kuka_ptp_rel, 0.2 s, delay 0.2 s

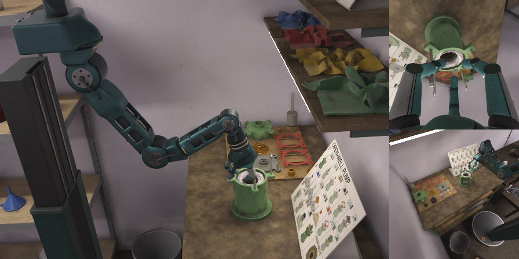R joints 1 25 95 -7 -99 -117, 544 50 215, 4 48 -87, -50 77 40, 39, tips 0 -28 153, 24 14 152, -24 14 152. Torso joints 845. Base. Camera 467 -1160 1041, -6 88 -47, 100 2 -8

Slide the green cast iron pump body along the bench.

PTP_REL {A1 -0.07, A2 2.99, A3 -5.72, A4 -0.04, A5 2.52, A6 0.37}
GRIP(39.5)
